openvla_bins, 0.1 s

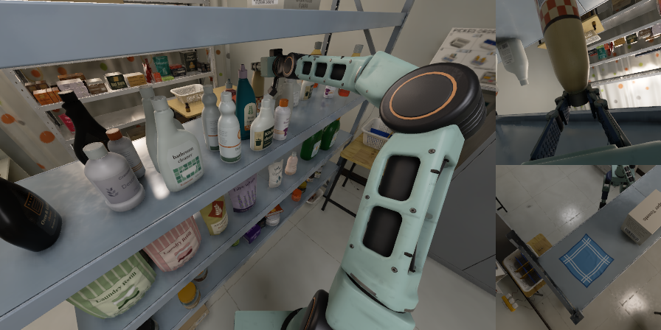R 45 -412 736, -35 -46 81, -93 23 -28, 31. Base. Head 0 40. Camera 1536, 0 -76 -65

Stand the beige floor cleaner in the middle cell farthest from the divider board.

140 124 131 128 128 128 0 128 128 128 128 128
